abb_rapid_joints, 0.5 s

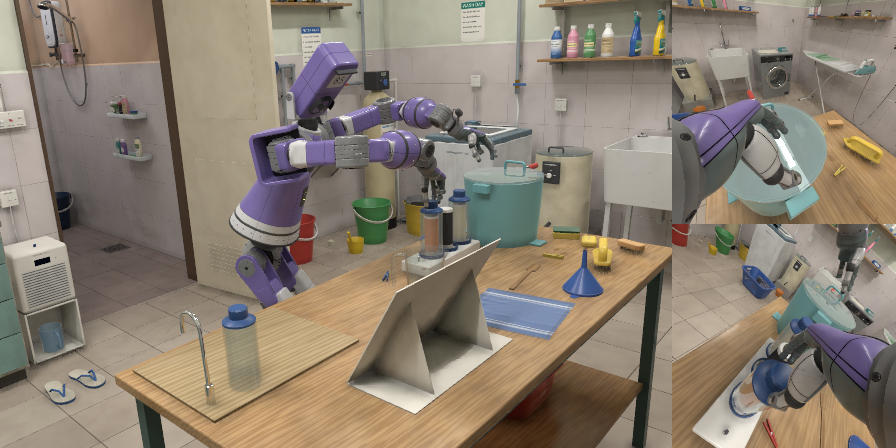R joints 122 36 -102 101 103 -46 -11, 494 -9 230, 0 -1 -100, 32 95 -1, 56, tips 15 11 124, 24 82 125, 6 83 125, -10 40 66. L joints 133 53 -107 96 57 -64 118, 655 263 330, 46 -35 -82, -60 -80 0, 63, tips 15 -8 124, 24 -86 125, 6 -86 125, -10 -40 66. Torso joints 456. Base. Camera 756 -1975 742, -28 92 -28, 96 28 -5
T_ROB_R: MoveAbsJ [122.4,36.4,-101.7,101.3,102.5,-46.3,-10.8], vmax, fine, tool0;
T_ROB_R: g_MoveTo 56.4;
T_ROB_R: Set_thumb [14.8,11.3,124.1];
T_ROB_R: Set_index [23.9,82.5,125.0];
T_ROB_R: Set_middle [5.8,82.8,124.8];
T_ROB_R: Set_ring [-9.8,40.0,65.5];
T_ROB_L: MoveAbsJ [133.2,52.7,-107.3,96.1,57.2,-63.8,118.0], vmax, fine, tool0;
T_ROB_L: g_MoveTo 63.5;
T_ROB_L: Set_thumb [15.1,-7.5,124.3];
T_ROB_L: Set_index [23.7,-86.1,125.3];
T_ROB_L: Set_middle [6.4,-85.9,124.9];
T_ROB_L: Set_ring [-9.9,-39.9,66.2];
Set_torso [456.1];
Set_base [0.0,0.0,0.0];

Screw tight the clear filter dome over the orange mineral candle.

T_ROB_R: MoveAbsJ [114.4,33.7,-91.6,91.4,113.9,-59.2,-40.5], vmax, fine, tool0;
T_ROB_R: g_MoveTo 43.6;
T_ROB_R: Set_thumb [15.3,17.3,124.1];
T_ROB_R: Set_index [23.9,75.0,125.0];
T_ROB_R: Set_middle [6.4,76.5,124.8];
T_ROB_R: Set_ring [-9.9,40.0,66.5];
T_ROB_L: MoveAbsJ [133.3,52.7,-107.3,96.1,57.2,-63.9,117.9], vmax, fine, tool0;
T_ROB_L: g_MoveTo 63.8;
T_ROB_L: Set_thumb [15.1,-7.3,124.3];
T_ROB_L: Set_index [23.7,-85.9,125.3];
T_ROB_L: Set_middle [6.4,-85.4,124.9];
T_ROB_L: Set_ring [-9.9,-40.0,65.9];
Set_base [0.1,0.0,0.0];
